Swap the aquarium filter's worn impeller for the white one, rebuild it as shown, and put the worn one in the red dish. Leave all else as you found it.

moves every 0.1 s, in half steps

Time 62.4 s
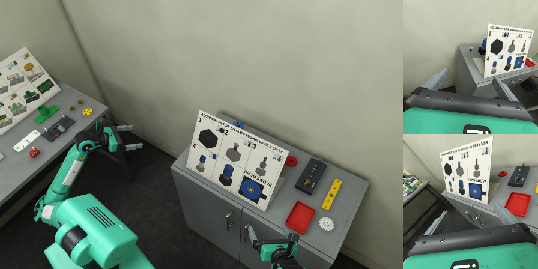C551 R537767357481544588597520510110e528817256 L410765461581542542548495412110e313803394

R499498498 L499498498
R499496498 L499494498
R500486497e500488500 L500486497e500488500
R500474497e499476498 L500474497e502474499
R500464497e497464500 L497462497e502464499
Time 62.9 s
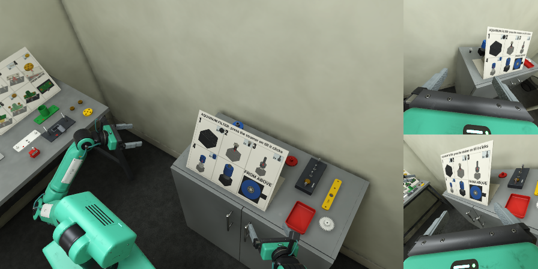C551 R537763357481544588597520510110e529814257 L410761461581542542548495412110e313800394

R499456498e501458502 L497454497e500458503
R499446498e508452504 L500446497e498452510
R499448498e508454504 L502448499e499454508
R500456497e501458502 L499454498e500458503
R500458497e498460501 L499458498e500460500
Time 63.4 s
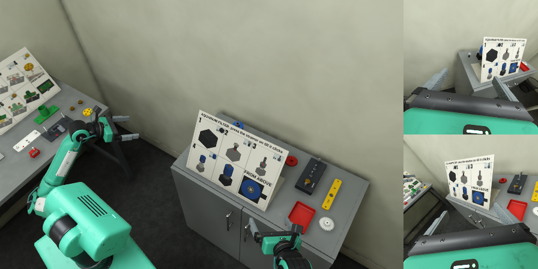C551 R537751357481545588597520510110e530801257 L410749461581542542548495412110e313788395

R497458497e498460501 L499458498e500458500
R499458498e500460500 L500458497e500458500
R500458497e500460500 L500458497e500458500
R500458497e500460500 L499456498e500458500
R499460498e499460498 L497458497e500460500
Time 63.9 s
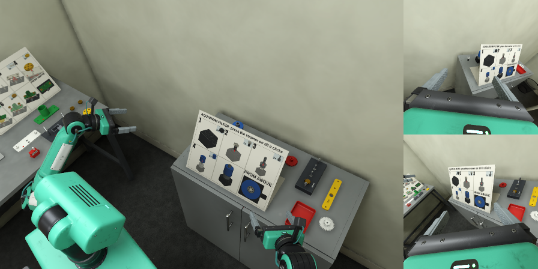C551 R537739357481544588597520510110e530790257 L410736461581542542548495412110e313777395

R499458498e500460500 L499458496e500460500
R499456496e500460500 L500458497e500458503
R499456496e501460502 L499456498e500458503
R499460498e500462500 L499458498e500460500
R499464498e497462500 L500462497e500462497
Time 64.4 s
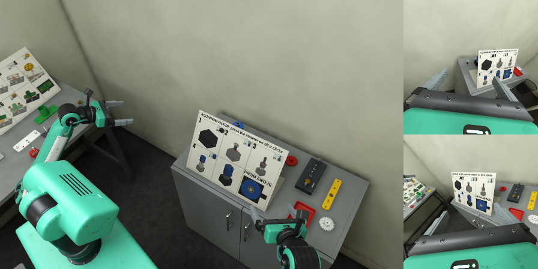C551 R537727357481544588597520510110e530778257 L410725461581542542548495412110e313765395

R500470497e492466496 L500468497e501464492
R500478497e492476496 L497478497e501474492
Re496490498 L497490497
hold
hold
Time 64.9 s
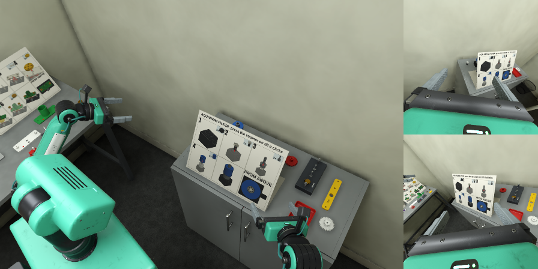C551 R537724357481544588597520510110e528773256 L410721461581542542548495412110e313760393

hold
hold
B501500500
B507503502
B519507504
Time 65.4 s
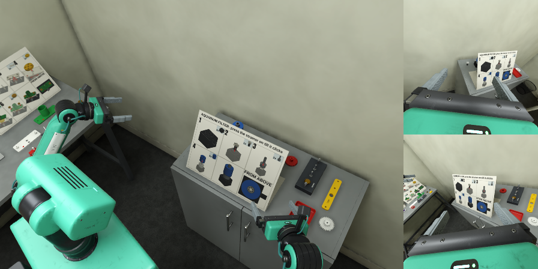C551 R537724359481544588597520511110e529773258 L410721462580542543548496413110e314760394

B533512507
B543516509
B550519510
B554520511
B553520512
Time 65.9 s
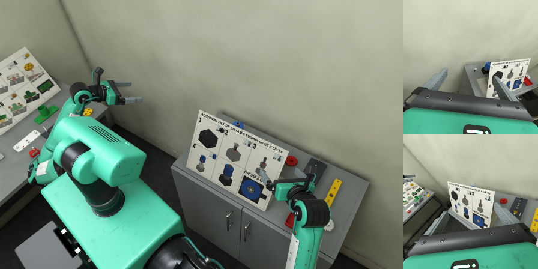C551 R548724390478545587597520514110e542773285 L417722488579542545552495415110e322760414

B548518511
B541515509
B530511506
B517507503
hold
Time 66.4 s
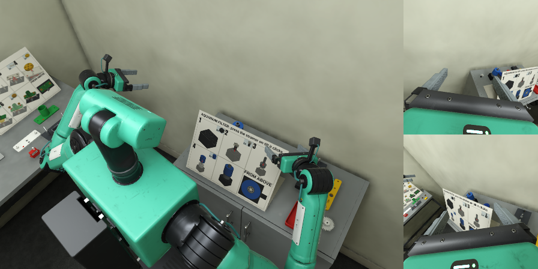C551 R553724410476545586596520517110e551773307 L420722505578542547554495416110e327760430

hold
hold
hold
hold
L501500502
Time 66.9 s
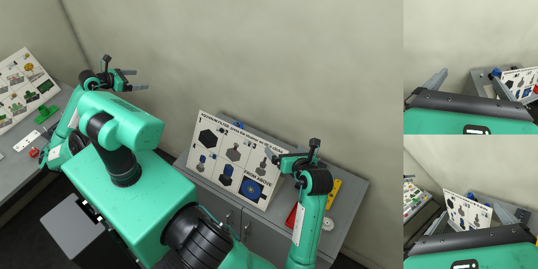C551 R553724409476544586596520517110e551773308 L420721504578542547554495416110e327760430

hold
hold
hold
hold
R494500515499496498500 L513502500501504502500
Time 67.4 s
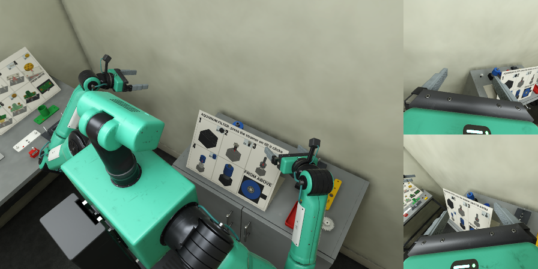C551 R553724409475545586596520517110e551773308 L420721504578542547553495416110e327760430

R486500535496492495500 L531508502501512504500
R478502564493486490500 L554518505500520507500
R470506587490480487500e530474587 L576526508502528509500
R467508597489476486500e524470599 L587530510502532509500
R466508595488476487500e519466600 L590532508502532509500
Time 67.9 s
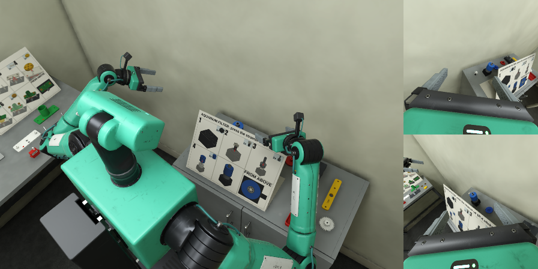C551 R545726431466554577594512533110e557767326 L439728506583548528532499405110e328752445

R465508593488478487500e514464596 L590534503503534510500
R466510592490478487500e507464594 L590534501503534510500
R468512591490478487500e502464590 L586536501503532510500
R470514587490478487500e497462587 L581538502502530509500e554472572
R470516587490478487500e492458586 L580540503502530509500e575508561
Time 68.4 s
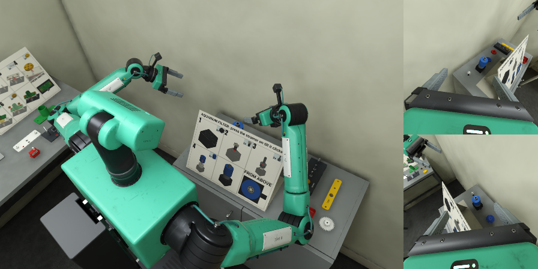C551 R536730457459567562586505551110e559757352 L463740508583556503502502400110e336738467

R469518590490478487460e487456587 L584544500502532509475
R469522593490478487460e481452589 L586546496502532509500
R469524593490478487460e475448588 L586548496503532508500
R469524590490478487462e470444587 L585550494503530508500
R471526586490478487500e465440583 L584550493503530510500
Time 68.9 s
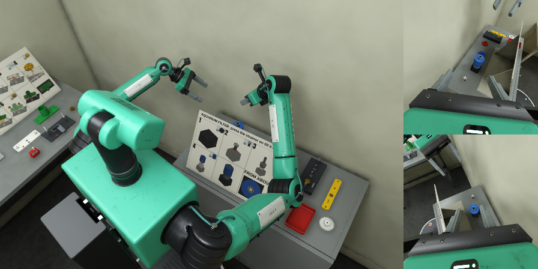C551 R527737484456577545573502568044e553743376 L487754508575563480472503404085e364748479

R478520568493482488500e468446568 L580548493503530510500
R485512546496490491500e473462547 L575546494502526509500
R491504522499496496500 L557536493502520506500
L535522494502514503500
L516508495501506502500
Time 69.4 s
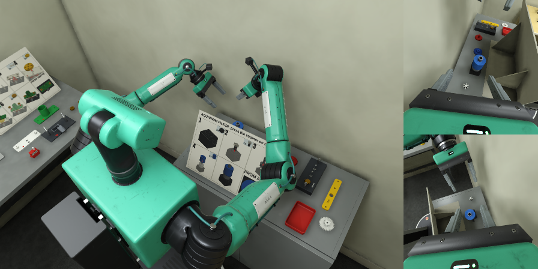C551 R525740493457581540568500573044e547735386 L503765508565568466453501412085e387751483

R499498496500500500500 L505500496
hold
hold
hold
hold
R501496494
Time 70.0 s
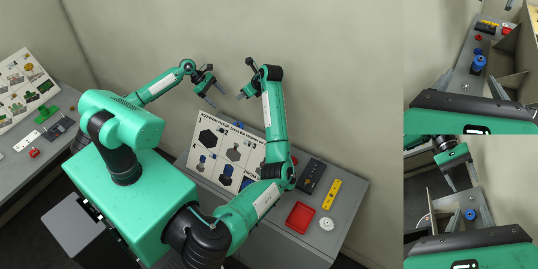C551 R525740493457581540568500573044e547735387 L503765508565568466453501412085e388751483

R501496494 L501496494
R501496494
hold
hold
hold
Re516482498
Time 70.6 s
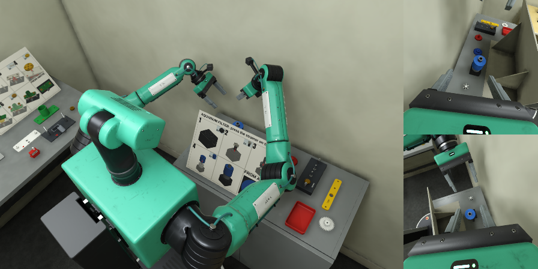C551 R525740493457581540568500573044e548735386 L503765508565568466453502412085e388751483

Re539460489
R500496497e546446485
Re544442485
Re539438486
Re535434487
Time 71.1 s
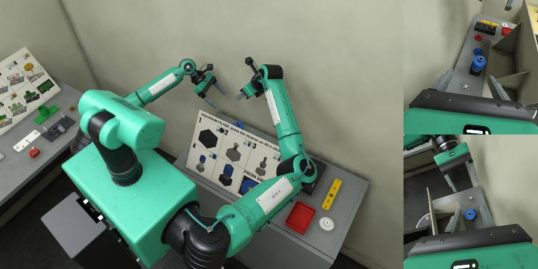C551 R524740493457581539568500573044e559721382 L503765508565568466453502412085e388751483

Re528432491
Re522432493
Re516434495
Re510432500
R500496497e506430498
